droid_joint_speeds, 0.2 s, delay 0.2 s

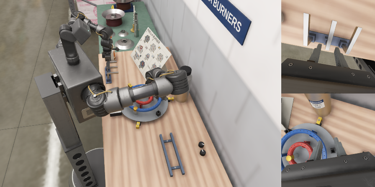R joints 105 25 -122 123 -57 -32 -9, 528 -162 1069, 49 10 -87, 21 -98 0, 36. L joints 98 64 -118 118 -73 -5 -59, 393 431 1012, -5 2 -100, -37 -93 0, 40. Torso joints 880. Base. Camera -119 -965 2138, 36 61 -71, 86 -52 -1

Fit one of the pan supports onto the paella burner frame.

[0.00, 0.00, 0.00, 0.01, 0.00, 0.00, 0.00, 0.67, -0.18, -0.04, -0.02, -0.09, 0.14, -0.11, -0.06, 0.64, 0.000, 0.000, 0.000, 0.00]
